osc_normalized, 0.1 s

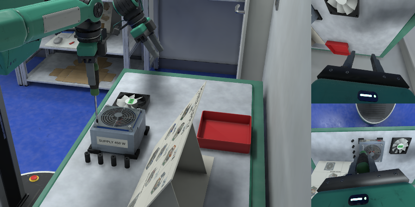R 453 -185 265, 1 0 -100, -16 99 0, 29. L 563 182 202, 57 -5 -82, 8 100 0, 50. Base. Camera 860 -1146 795, -19 84 -52, 98 22 0

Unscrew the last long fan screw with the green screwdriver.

[-0.002, 0.001, 0.000, -0.001, 0.003, 0.168, 1.00, 0.000, 0.000, 0.000, 0.000, 0.000, 0.000, 0.09, 0.000, 0.000, 0.000]
